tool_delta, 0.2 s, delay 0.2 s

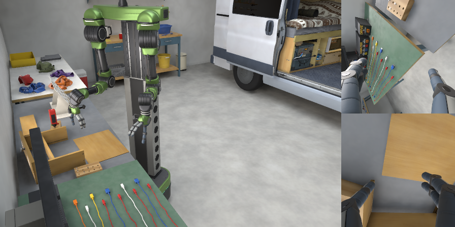R -671 910 1730, 9 99 -10, 78 -13 -61, 100, tips 0 -59 145, 12 58 147, -12 58 147. L -205 833 1412, -34 71 -62, 39 70 59, 126, tips 0 75 145, 12 -73 147, -12 -74 147. Base. Camera 1045, 0 43 90, 100 1 0

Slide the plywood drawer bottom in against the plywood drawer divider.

R593497530499498533501t500500500i500500500m500500500 L500500499t500499500i500500500m500500501 B500500500
